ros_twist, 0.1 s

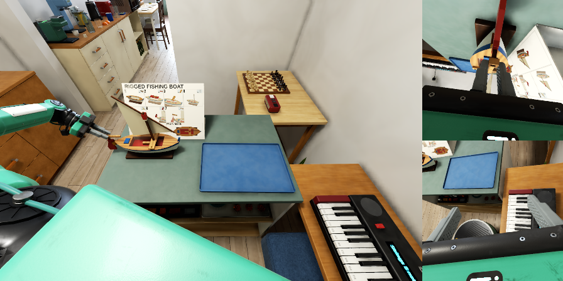R 382 -436 436, 52 55 -66, 60 -78 -18, 110. L 424 700 130, 28 -68 -67, 92 39 0, 15. Base. Head 23 48. Camera 125 32 685, 62 26 -74, 39 -92 0

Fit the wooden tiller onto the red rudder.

right_twist: {linear: {x: 0.000, y: 0.000, z: 0.000}, angular: {x: 0.00, y: 0.00, z: 0.00}}
right_gripper: {position: 0.110}
left_twist: {linear: {x: 0.003, y: -0.003, z: -0.026}, angular: {x: 0.00, y: 0.00, z: 0.00}}
left_gripper: {position: 0.000}
cmd_vel: {linear: {x: 0.000, y: 0.000}, angular: {z: 0.00}}
head: {pan: 0.00, tilt: 0.00}
